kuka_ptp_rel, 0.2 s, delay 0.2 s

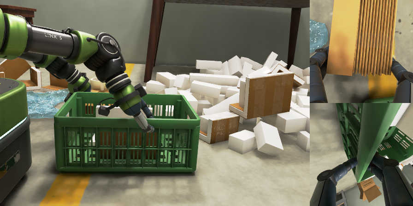R joints -46 20 59 -35 -69 -31, 552 171 153, 48 45 -75, -25 89 38, 5, tips 0 -15 144, 12 7 146, -12 7 146. L joints 66 -8 81 45 -48 73, 284 580 70, 5 42 -90, 99 -14 -1, 103, tips 0 59 146, 12 -61 147, -12 -61 147. Torso joints 44. Camera 544 -576 419, 3 96 -26, 100 -2 5

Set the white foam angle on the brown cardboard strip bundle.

R: PTP_REL {A1 2.55, A2 -1.66, A3 2.23, A4 0.63, A5 0.91, A6 -2.62}
R: GRIP(0.0)
L: PTP_REL {A1 -3.10, A2 -2.63, A3 2.03, A4 -0.86, A5 2.47, A6 2.50}
L: GRIP(87.9)
